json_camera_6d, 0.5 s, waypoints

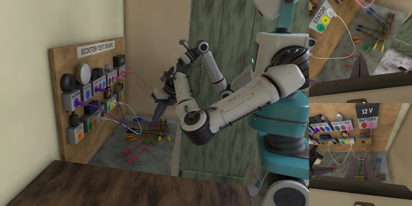R 45 -125 1211, -76 63 16, 15 -7 99, 26. L 5 73 1049, -36 74 57, 85 1 53, 1. Base. Camera 1320, 3 -94 -33
{"right": {"position": [0.045, -0.125, 1.211], "rotation": [-0.631, -0.774, 0.046, 0.152, -0.066, 0.986], "gripper": 0.026}, "left": {"position": [0.005, 0.073, 1.049], "rotation": [-0.388, -0.674, 0.628, 0.847, 0.007, 0.531], "gripper": 0.001}, "base": [0.000, 0.000, 0.000]}

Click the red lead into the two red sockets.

{"right": {"position": [0.045, -0.125, 1.211], "rotation": [-0.631, -0.775, 0.046, 0.152, -0.066, 0.986], "gripper": 0.026}, "left": {"position": [0.084, 0.150, 1.127], "rotation": [-0.404, -0.660, 0.633, 0.852, -0.019, 0.523], "gripper": 0.000}, "base": [0.000, 0.000, 0.000]}
